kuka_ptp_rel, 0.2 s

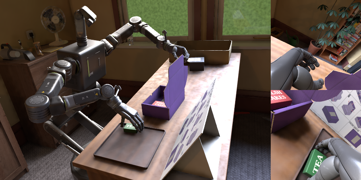R joints 76 70 -79 126 47 -65 60, 464 -263 802, 0 0 -100, 100 7 0, 94, tips 15 -8 124, 21 101 125, 4 101 125, -13 101 121, -28 101 104. L joints 143 62 -147 108 9 -7 173, 598 239 998, 37 -83 -41, -91 -41 2, 32, tips 15 -23 124, 21 -70 126, 4 -70 125, -12 -70 121, -27 -72 109. Torso joints 195. Base. Camera 933 -1063 1446, -42 80 -43, 90 41 -12

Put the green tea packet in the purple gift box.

R: PTP_REL {A1 -0.01, A2 -0.05, A3 0.01, A4 -0.08, A5 -0.01, A6 0.02, A7 -0.03}
R: GRIP(83.2)
R: SET_thumb({thumb_x 0.0, thumb_y 2.5, thumb_z -0.1})
R: SET_index({index_x 0.0, index_y -3.0, index_z 0.0})
R: SET_middle({middle_x 0.0, middle_y -2.9, middle_z 0.0})
R: SET_ring({ring_x 0.0, ring_y -3.1, ring_z 0.0})
R: SET_little({little_x 0.0, little_y -2.1, little_z 1.0})
L: GRIP(32.2)
